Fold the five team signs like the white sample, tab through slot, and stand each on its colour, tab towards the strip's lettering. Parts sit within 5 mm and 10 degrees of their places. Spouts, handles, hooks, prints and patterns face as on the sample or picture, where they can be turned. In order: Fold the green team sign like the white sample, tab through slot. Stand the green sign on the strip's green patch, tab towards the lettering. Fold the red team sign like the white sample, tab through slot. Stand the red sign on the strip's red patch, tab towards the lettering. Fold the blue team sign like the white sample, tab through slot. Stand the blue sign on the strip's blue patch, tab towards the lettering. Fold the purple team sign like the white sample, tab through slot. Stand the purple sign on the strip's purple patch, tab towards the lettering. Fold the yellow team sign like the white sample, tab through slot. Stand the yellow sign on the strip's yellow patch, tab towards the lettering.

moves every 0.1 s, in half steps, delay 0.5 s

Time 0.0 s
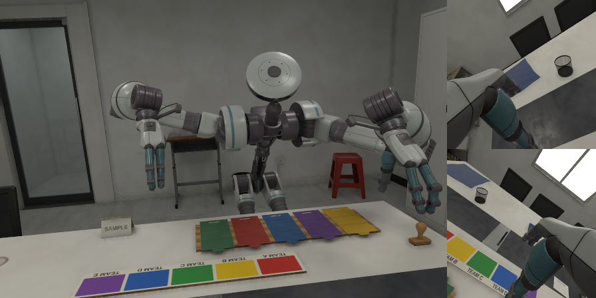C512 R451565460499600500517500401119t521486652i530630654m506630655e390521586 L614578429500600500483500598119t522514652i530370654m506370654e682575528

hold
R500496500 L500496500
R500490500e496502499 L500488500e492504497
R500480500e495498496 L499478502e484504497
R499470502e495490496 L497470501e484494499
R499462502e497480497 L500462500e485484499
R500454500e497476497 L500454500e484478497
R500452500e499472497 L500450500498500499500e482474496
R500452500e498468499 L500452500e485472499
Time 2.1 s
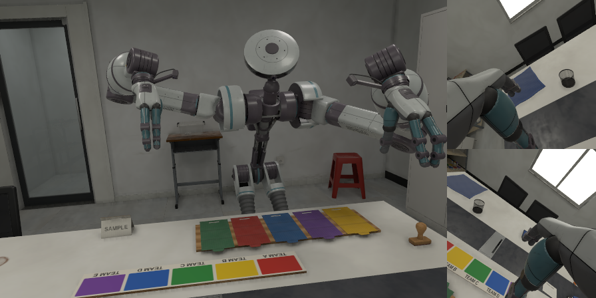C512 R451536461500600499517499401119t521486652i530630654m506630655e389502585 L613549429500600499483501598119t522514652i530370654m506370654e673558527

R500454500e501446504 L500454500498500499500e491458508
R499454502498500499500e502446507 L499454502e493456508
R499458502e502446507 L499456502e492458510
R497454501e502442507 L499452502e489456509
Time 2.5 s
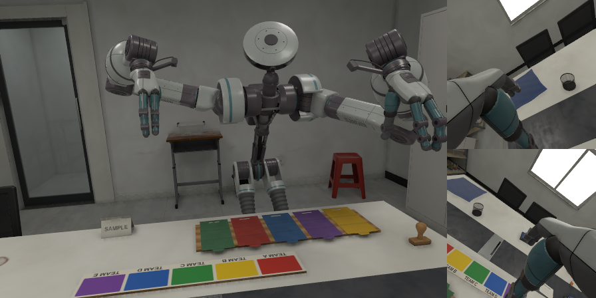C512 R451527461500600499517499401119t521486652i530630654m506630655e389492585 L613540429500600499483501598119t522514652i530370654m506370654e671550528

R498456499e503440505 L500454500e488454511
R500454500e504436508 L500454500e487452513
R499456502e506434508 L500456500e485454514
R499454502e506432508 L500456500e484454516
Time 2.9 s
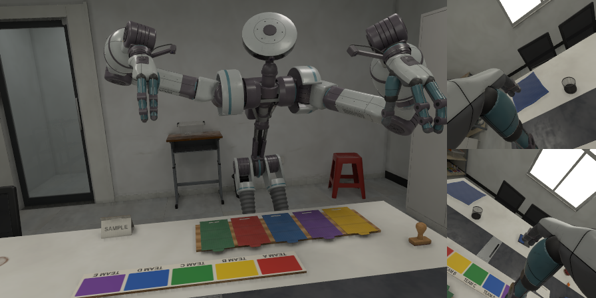C512 R451517461500600498517498401119t521486652i530630654m506630655e389481586 L613530429500600499483501598119t522514652i530370654m506370654e670541529

R500458500e508432509 L500460500e484454518
R500466500e508432507 L500466500e481458519
R501472498e511432506 L500476500e478462522
R499482497502500501500e511436504 L501488498502500501500e479468525
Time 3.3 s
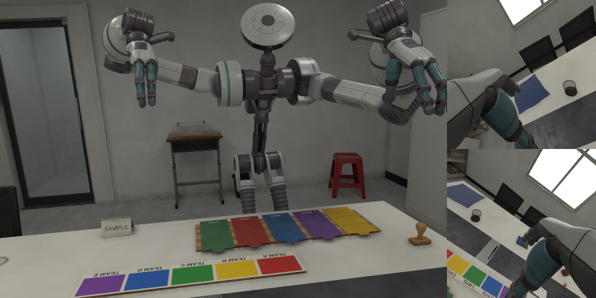C512 R451507461500600498517498401119t521486652i530630654m506630655e390468587 L613520430500600499483501599119t522514652i530370654m506370654e667532531

R499496497e509458499 L501500496e480486516
R501508496e504486495 L499512496e484506505
R499510496e499504496 L499514497e492514497
Re497508501
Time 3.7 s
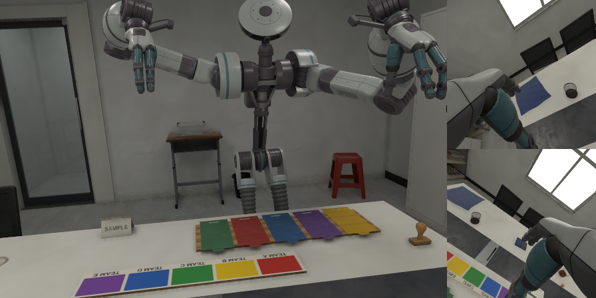C512 R451499461500600498517498401119t521486652i530630654m506630655e392453589 L613512430500600499483501599119t522514652i530370654m506370654e663522535

hold
R501492504500500500500 L501488504500500500500
hold
B492498500
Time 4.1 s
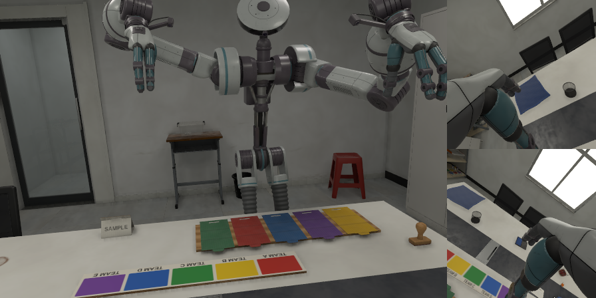C512 R451500461500600500517500401119t521486652i530630654m506630655e394444588 L613514429499600500483499599119t522514652i530370654m506370654e659519538

B478493499
B466490499
B463489499
B471491499
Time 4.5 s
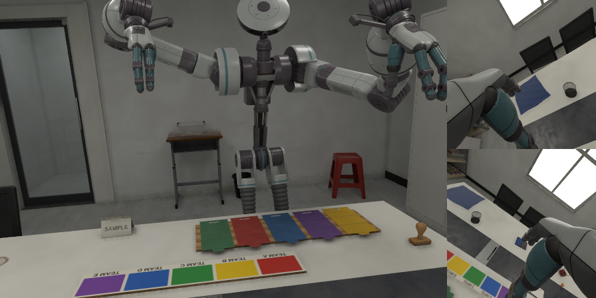C512 R451499460500600500517500401119t521486652i530630654m506630655e394444588 L614512429500600500483500599119t522514652i530370654m506370654e659520538

hold
hold
hold
hold
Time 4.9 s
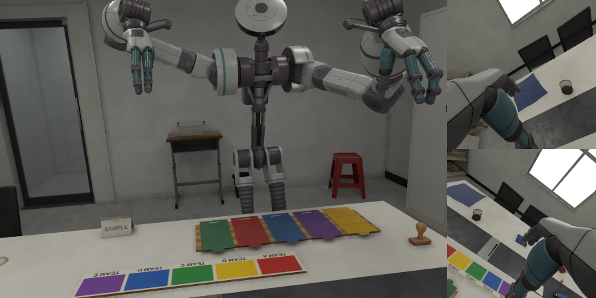C512 R447500468499600501517501401119t521486652i530630654m506630655e390444595 L610514437499600501483499599119t522514652i530370654m506370654e655520545

L499490502
hold
hold
hold
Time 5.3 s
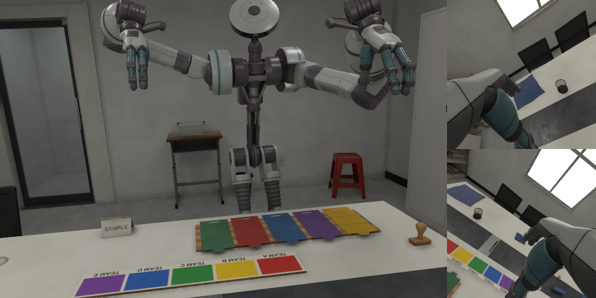C512 R443498476500600499517499401119t521486652i530630654m506630655e386444604 L605512445500600500483500599119t522514652i530370654m506370654e651519552

hold
hold
R501502496 L501504496
Rt500498500i500503499m500501500 L498496506
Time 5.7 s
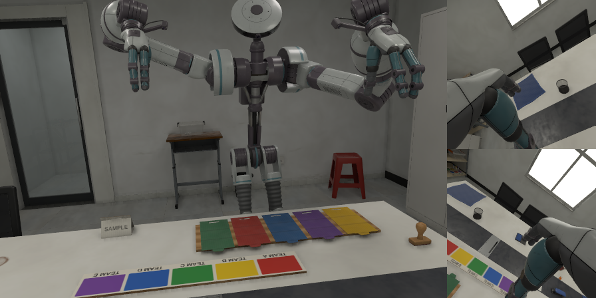C512 R443498475500600500517500401119t521486652i530630654m506630655e387444602 L606511443500600500483500599119t522514652i530370654m506370654e652519551

Rt500490496i500512494m500507496
R499498504t499481490i500520488m500512492
Rt502475484i500524482m500523484
Rt501479482i500519482m500522482
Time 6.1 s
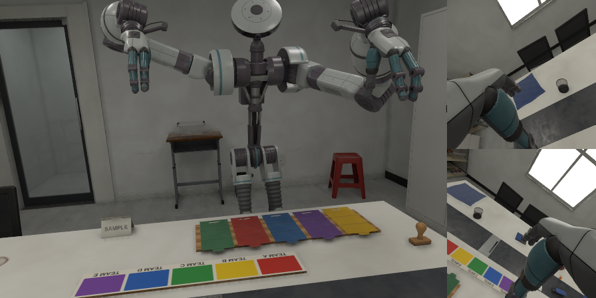C512 R444499473500600500517500401119t521486652i530630654m506630655e387444603 L607513442499600501483499599119t522514652i530370654m506370654e652520552

Ri500511489m500514488
Rt498495494i500506494m500508492
Rt499498497
Rt500499499
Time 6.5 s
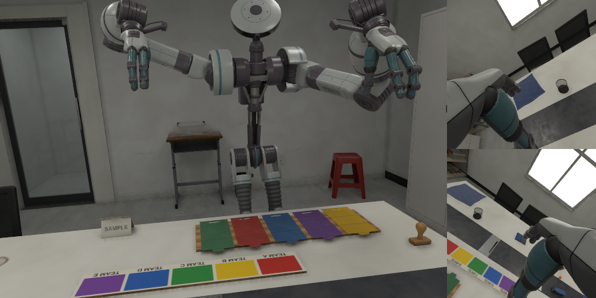C512 R443499475500600500517500401119t521473646i530644647m506639649e387444603 L606512443500600500483500599119t522514652i530370654m506370654e652520552

Rt500499499i500500499m500501499 Lt508495502i500496498m500499500
Lt545468501i502482492m500489498
Lt571431484i504471484m500472494
Lt563400459i506465476m500458485
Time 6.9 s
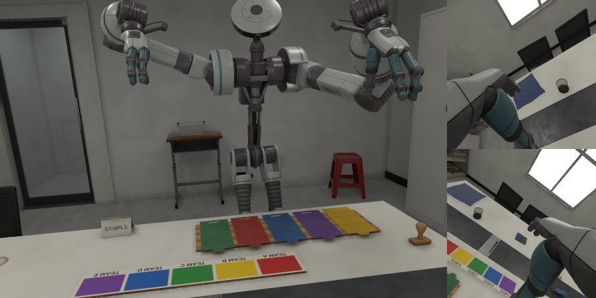C512 R444499474500600500517500401119t521456631i530659632m506658633e387444603 L606513443500600500483500599119t522514652i530370654m506370654e652520552

Lt515393442i506469473m501456475
Lt480422453i504479480m501470478
Lt476462478i502492492m500488490
L500500500t487489495i501497497m500501501
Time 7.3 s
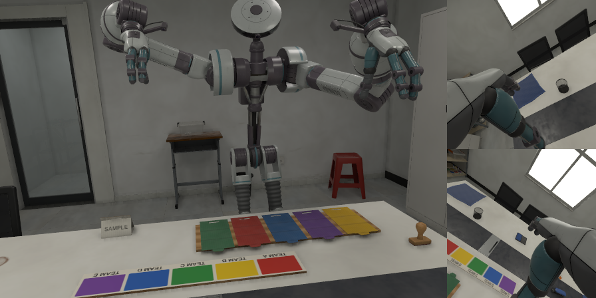C512 R444499474500600500517500401119t521455630i530659631m506660631e387444603 L606513443500600500483500599116t550497655i531359649m506363654e652520552

Lt493504508i502508507m500531521
Lt489514517i503519515m500600519
Lt479522520i502533522m501628469
Lt473523514i502524515m501596433
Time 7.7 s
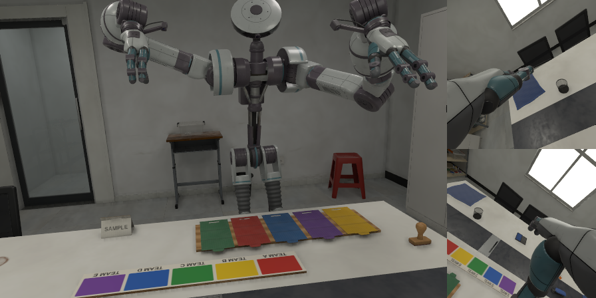C512 R443499474500600500517500401119t521455630i530659631m506660631e387444603 L606513443500600500483500599039t584380596i537328626m506314629e652520552

Lt479515507i500516508m501538438
Lt488506502i500507503m500505474
Lt497503500m500500492
Lt500502501m500499494
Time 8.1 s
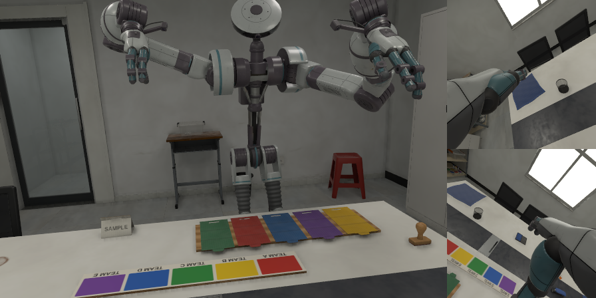C512 R444499474500600500517500401119t521455630i530659631m506660631e387444603 L606513443500600500483500599002t570385607i539341637m506383655e652520552

Lt500502500
R497500501
R493502502
R489504503500502500500
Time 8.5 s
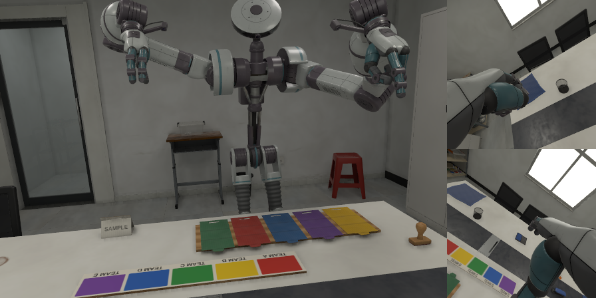C512 R444499474500600500517500401119t521455630i530659631m506660631e387444603 L606513443500600500483500599000t544402617i540363649m507451586e652520552

R485506506
R483508507500504500500e494506511
R478510508e493506515
R476512509502504501500e493506515
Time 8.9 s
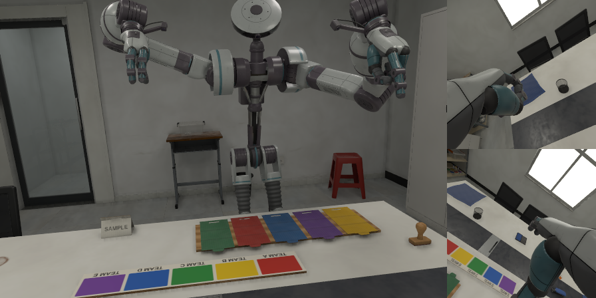C512 R443499474500600500517500401119t521455630i530659631m506660631e387444603 L606513443500600500483500599000t544404617i540364650m507450581e652520552

R473516510502504501500e491512514
R471518511502504501500e489518515
R470520513503504499500e488522517
R470522515503506499500e487524519
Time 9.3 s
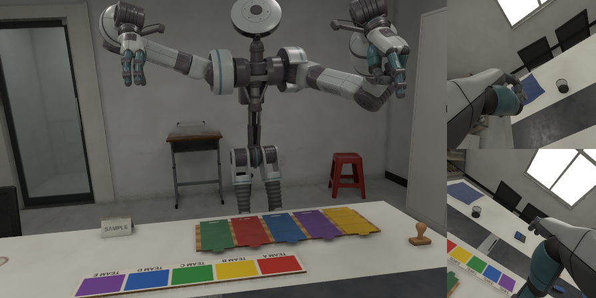C512 R440501476500600500514500401119t521455630i530659631m506660631e385447604 L606513443500600500483500599000t544404617i540364650m507450581e652520552

R470528515503506499500e488524517
R472526514
R474530515503504499500
R477538518
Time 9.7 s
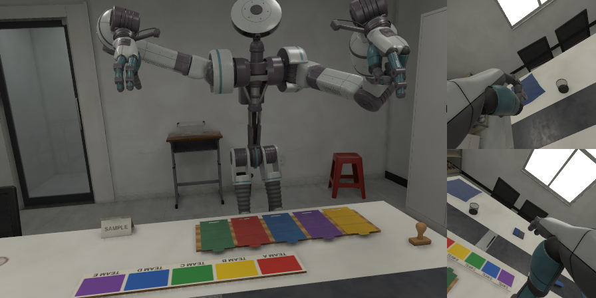C512 R434504478500600501512501401119t521455630i530659631m506660631e383449608 L606513443500600500483500599000t544404617i540364650m507450581e652519552

R478538514503504499500e487538513
R483538513503504499500e488540511
R487542513504502499500e489542507
R492544512504502499500e492538504
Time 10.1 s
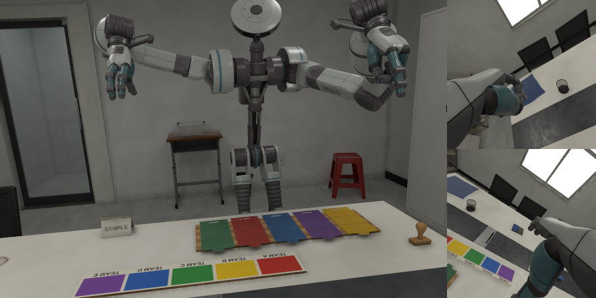C512 R428509481501600502508502400119t521455630i530659631m506660631e380455612 L606512443500600500483500599000t544404617i540364650m507450581e652519552

R497544509505502497500e493540502
R501544509505500497500e492546499
R508544507504498499500e493548496
R513544506503498499500e496546492
